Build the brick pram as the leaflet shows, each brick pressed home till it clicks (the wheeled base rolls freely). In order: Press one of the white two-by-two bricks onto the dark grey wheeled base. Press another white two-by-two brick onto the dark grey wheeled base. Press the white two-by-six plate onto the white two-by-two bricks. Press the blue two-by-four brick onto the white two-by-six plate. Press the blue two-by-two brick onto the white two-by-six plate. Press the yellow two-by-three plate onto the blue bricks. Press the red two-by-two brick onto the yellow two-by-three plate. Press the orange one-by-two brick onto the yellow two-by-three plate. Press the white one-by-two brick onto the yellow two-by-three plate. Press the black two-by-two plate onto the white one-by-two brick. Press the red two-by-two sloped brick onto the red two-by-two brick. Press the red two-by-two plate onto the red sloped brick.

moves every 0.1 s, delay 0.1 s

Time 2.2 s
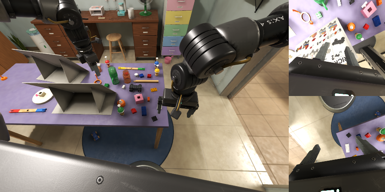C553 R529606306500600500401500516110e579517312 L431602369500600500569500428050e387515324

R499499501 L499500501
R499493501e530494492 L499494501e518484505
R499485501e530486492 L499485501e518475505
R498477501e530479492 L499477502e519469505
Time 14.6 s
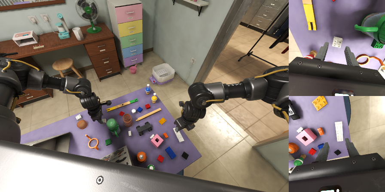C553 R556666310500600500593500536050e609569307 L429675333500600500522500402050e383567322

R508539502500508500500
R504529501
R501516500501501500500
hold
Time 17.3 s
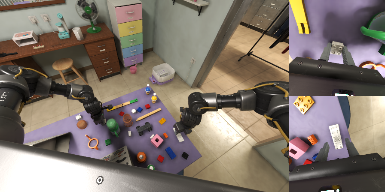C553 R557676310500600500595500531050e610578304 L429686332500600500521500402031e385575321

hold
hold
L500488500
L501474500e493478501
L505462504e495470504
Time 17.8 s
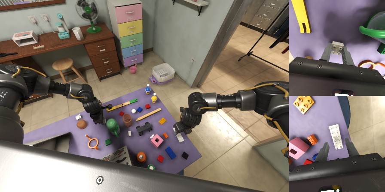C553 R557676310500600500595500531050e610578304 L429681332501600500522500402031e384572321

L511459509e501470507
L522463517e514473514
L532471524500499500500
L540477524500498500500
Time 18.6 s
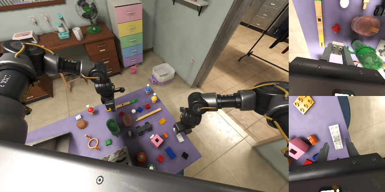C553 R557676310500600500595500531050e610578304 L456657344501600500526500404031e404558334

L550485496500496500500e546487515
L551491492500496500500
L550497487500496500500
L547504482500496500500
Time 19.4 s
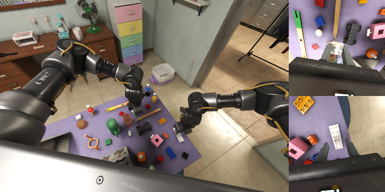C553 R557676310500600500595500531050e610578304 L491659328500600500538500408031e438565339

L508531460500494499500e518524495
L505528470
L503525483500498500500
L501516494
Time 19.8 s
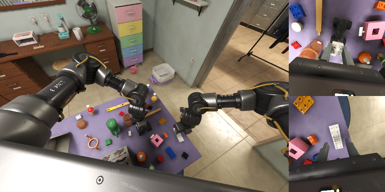C553 R557676310500600500595500531050e610578304 L494670316500600500543500410031e444575337

hold
hold
hold
L499507500
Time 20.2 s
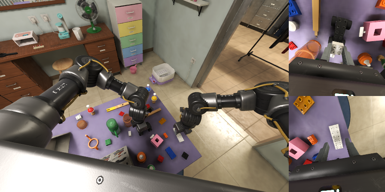C553 R557676310500600500595500531050e610578304 L494672316500600500544500410031e444576337

L499513500
L499513500
L500509500
hold
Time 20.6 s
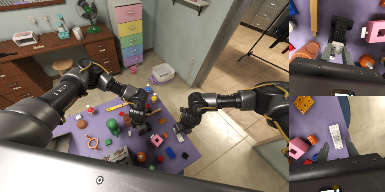C553 R557676310500600500595500531050e610578304 L493676316500600500544500410031e444579336

L500502500
hold
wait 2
L500502500499500500500
L500503500
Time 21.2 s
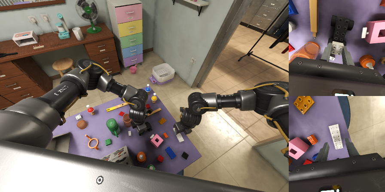C553 R557676310500600500595500531050e610578304 L493676316500600500544500410031e444580336

L501505500
L500506500
L500506500
L500508500
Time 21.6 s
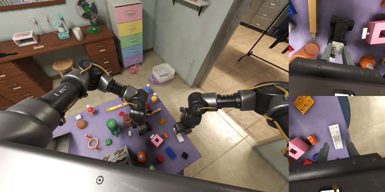C553 R557676310500600500595500531050e610578304 L493678316500600500544500410031e443580336

L500509500
L499508500
L499507499500500500500
L499504499
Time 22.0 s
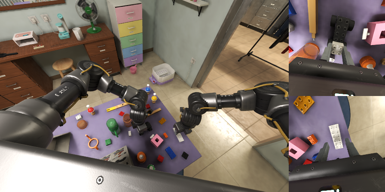C553 R557676311500600500595500531050e610578305 L493678316500600500544500410031e444581336

L499502499
hold
hold
hold
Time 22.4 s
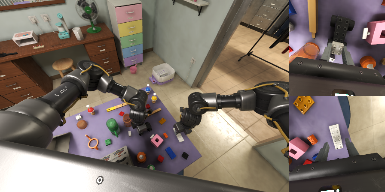C553 R557676310500600500595500531050e610578304 L493678316500600500544500410031e444581335

hold
hold
L500502500500500500515
hold
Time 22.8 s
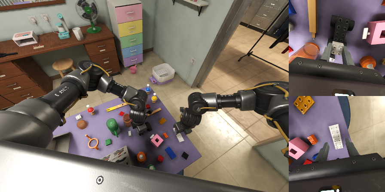C553 R557676310500600500595500531050e610578304 L493678316500600500544500410031e444581335

hold
hold
L500499500
L500488500
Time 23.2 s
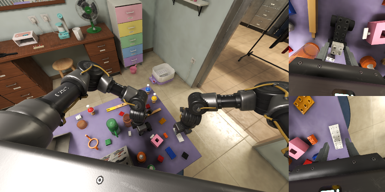C553 R557676310500600500595500531050e610578304 L493678316500600500544500410046e444581335

L500473500500501500500
L500459500500502500500e501464509
L499450501500503500503e500453510
L496446503500503500500e500441509
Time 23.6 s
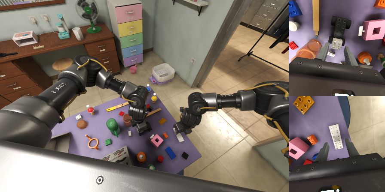C553 R557676310500600500595500531050e610578304 L493665316501600500542500409046e443569338

L490447506500504500504e491439507
L478454512499507501500e475446504
L466464519499510501500
L456475525500511500500
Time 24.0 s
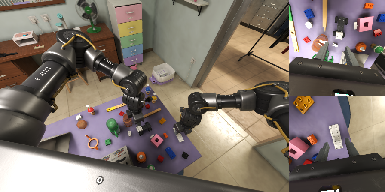C553 R557676310500600500595500531050e609578304 L487645319500600500535500406050e434549340

L452486527500511500500
L451490528500511500500
L451491528500512500500
L452491527500512501500e449484483
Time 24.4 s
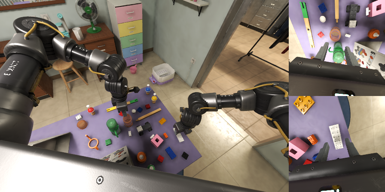C553 R557676310500600500595500531050e610578304 L468638330501600500519500402050e410544336

L451491527500512501500e454485481
L451491528500512500500e456487479
L451491529500511500500e461489479
L451492528500512500500e465490479
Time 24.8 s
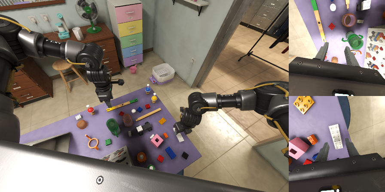C553 R557676310500600500595500531050e610578304 L447633342501600500502500400050e392539328

L450493526500513501500
L448499522500514501500
L448506516501516500500
L449515507501518500500
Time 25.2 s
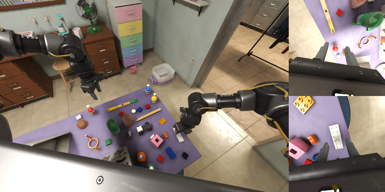C553 R557676310500600500595500531050e610578304 L426632352501600499483499401050e379539319

L451522498501519500500e475507479
L455529491500520501500e475510479
L460531487501520501500e476519478
L461534484501520500500e476521476
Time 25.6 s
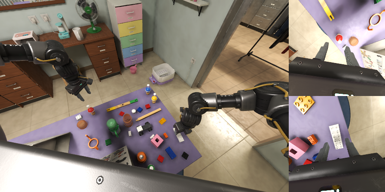C553 R557676310500600500595500531050e610578304 L407641351500600499457500410050e369545311

L461535483500520500500e476523475
L461535484500519500500e481520477
L462538484500518500500
R500501500 L469541488501515500500
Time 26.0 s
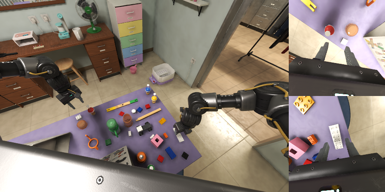C553 R557676310500600500595500531050e610578304 L391655344500600499434500425050e362554302

L477545491501512500500e495521491
L487541495501507500500
L494534497
L499520500
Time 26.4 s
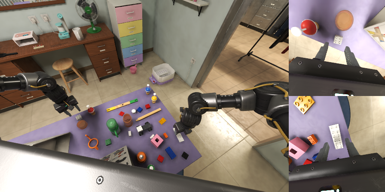C553 R557676310500600500595500531050e610578304 L383672341501600499424500435050e362563301

hold
L501501500
L501501499
L500501500500501500500
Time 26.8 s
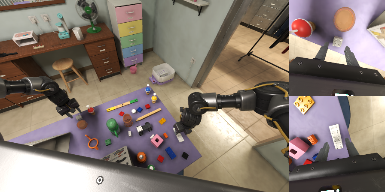C553 R557676310500600500595500531050e610578304 L383675341500600500424500435050e362564302

hold
L500501500
L500505499
L500514498
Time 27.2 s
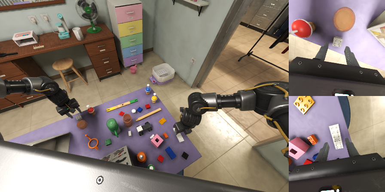C553 R557676310500600500595500531050e610578304 L383675340500600500423500436050e362564302

L500521498
L500524499
L500521500
L500516499
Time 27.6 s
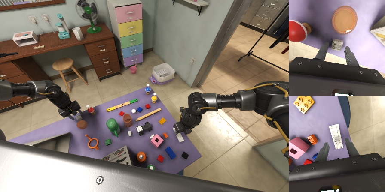C553 R557676310500600500595500531050e610578304 L382683340501600499423500436050e365569304

L500509499
L500504500
hold
L500501500500500501460
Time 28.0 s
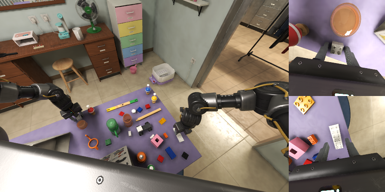C553 R557676310500600500595500531050e610578304 L382686340500600500423500436050e365570304

L500501500500500501460
L500501500500500500460
L500501500500500500460
hold
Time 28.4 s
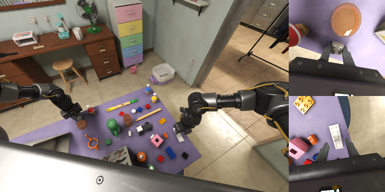C553 R557676310500600500595500531050e610578304 L382686340500600500423500436031e366570304

hold
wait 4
L500487500500499500500
L500471500500497500500
L500456500500495500500
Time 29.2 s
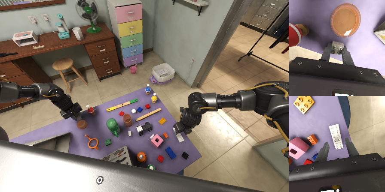C553 R557676310500600500595500531050e610578304 L382682340500600500424500435031e363567302

L500449500500494500500
L502445502500494500500e487470487
L505447507499493500500
L514458519499490500500
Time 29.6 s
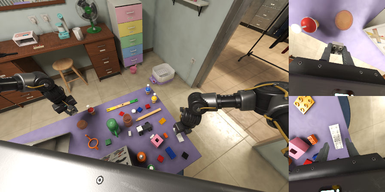C553 R557676310500600500595500531050e610578304 L383661341500600501429500429031e358556297

L524473531499488500500
L531492540499488500500
L534507544499489500500
L535516544500490500500
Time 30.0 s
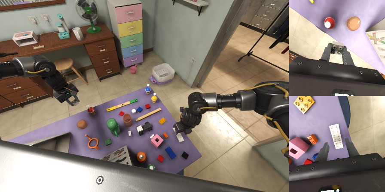C553 R557676310500600500595500531050e610578304 L393652354500600500442500419031e368555310

L535518543501490500500
L534517543501490500500
L534517544501490500500
L533518543501490500500e554512532
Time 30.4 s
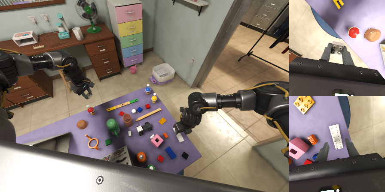C553 R557676310500600500595500531050e610578304 L407659372500600499454500411031e387561325

L534518543500490500500e562513529
L535517542500489501500
L538517536501488501500
L545512523501487501500
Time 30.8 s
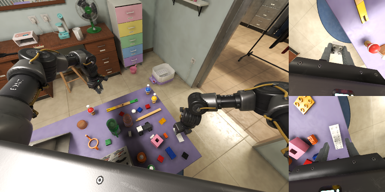C553 R557676310500600500595500531050e610578304 L423666390501600499471499404031e416570336

L550507505501486501500
L549501485501487500500e499492503
L544497471500489500500e479485499
L540493463500490499500
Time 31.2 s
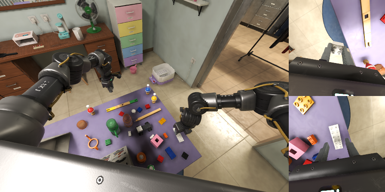C553 R557677310500600500595500531050e609578304 L441668388499600500487500401031e421571337

L540492459500490499500
L541492459500490500500
L540493459499490500500
L540493459499490500500
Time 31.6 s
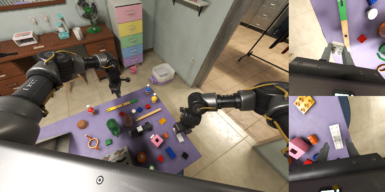C553 R557676310500600500595500531050e610578304 L460664370500600501503501400031e417571336

L539493460499490500500e510494503
L540493460499490500500e519489506
L540493460499490500500e522487506
L541493459499489500500e528488506
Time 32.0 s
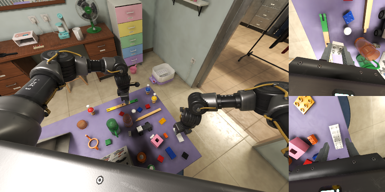C553 R557676310500600500595500531050e610578304 L474661356500600500516500401031e424568338

L540493460500489500500e530487505
L540493460500490500500e534488504
L540494459499490500500e540485503
L540497460499490500500e543487501
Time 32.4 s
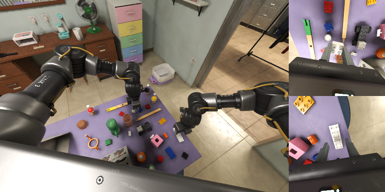C553 R557676310500600500595500531050e610578304 L491658339500600501530501405031e439565339

L537504462499490500500e541497498
L531519469500492500500
L523532477500494500500
L513536487
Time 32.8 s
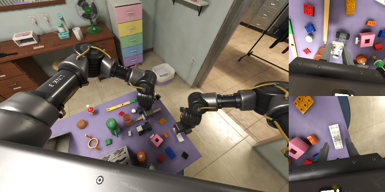C553 R557676310500600500595500531050e610578304 L505661325499600500542500409031e454569337

L505532495500499499500
L501520499
hold
hold
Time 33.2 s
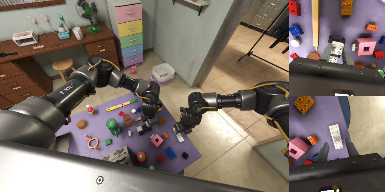C553 R557676310500600500595500531050e610578304 L508672323500600500544500410031e456576335

hold
L499508500
L499515501
L500514500
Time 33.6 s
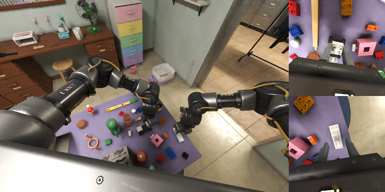C553 R557676310500600500595500531050e610578304 L507673323500600500544500410031e455578335

L500509500500499500500
hold
hold
hold
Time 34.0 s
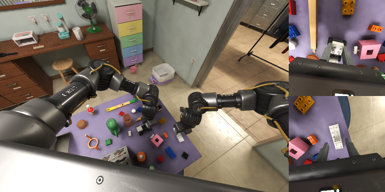C553 R557676310500600500595500531050e610578304 L507676323500600500544500410031e455579334

hold
L500502500
L500503500
L500505500
L500506500
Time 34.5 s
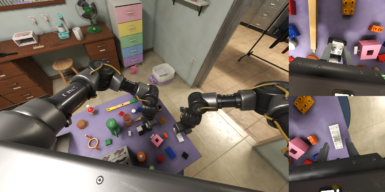C553 R557676310500600500595500531050e610578304 L507677323500600500544500410031e456580334

L500506500
L500508500
L500510500
hold
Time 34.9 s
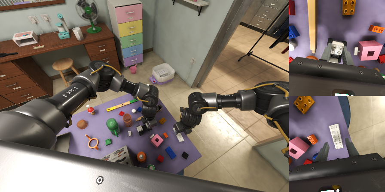C553 R557676311500600500595500531050e610578305 L508678323500600500544500410031e456580334

hold
L499505499
L499502499
hold
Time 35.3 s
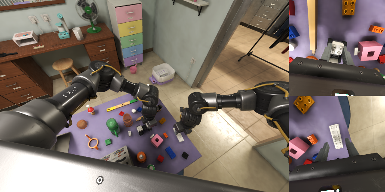C553 R557676310500600500595500531050e610578304 L508678323500600500544500410031e456580334

hold
hold
L499502500500500500515
hold
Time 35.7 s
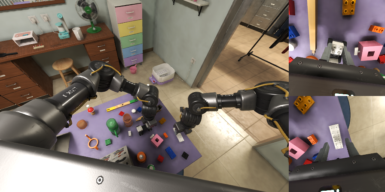C553 R557676310500600500595500531050e610578304 L507678323500600500544500410040e456580334

L500502500
hold
R500506500 L501496499
R500515499 L500488500e501485504
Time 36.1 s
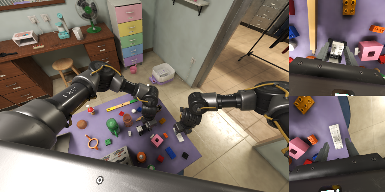C553 R557677310500600500595500530050e610578304 L508677323500600500544500410046e456580334

R500522499 L500482500
R500524499 L500482501
R500520500 L500487500
R500514500
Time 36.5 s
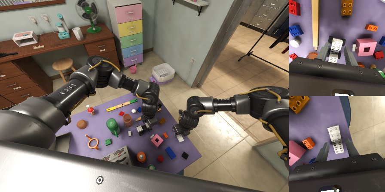C553 R557686310500600500595500531050e608584303 L507670323500600500544500410046e455575336

R500508500 L500499500
hold
R500502500 L500501500
R500501500500500500460
R500501500500500500460
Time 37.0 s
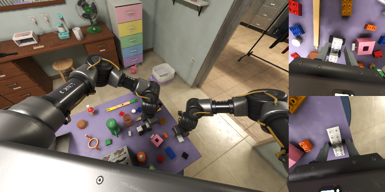C553 R557687310500600500595500531050e608586302 L507670323500600500544500410046e455575336

R500501500500500500460
R500501500500500500461
hold
hold
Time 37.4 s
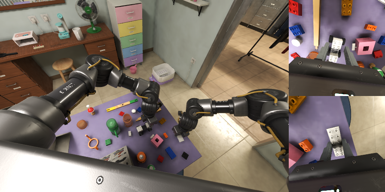C553 R557687310500600500595500531031e608586302 L507670323500600500544500410046e455575336

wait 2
R500488500500504500500 L498496511500502500500
R499474500500508500500 L495491523500505500500
R497464501500513500500 L493487535500507500500
R493461500500516500500 L492487542500509500500
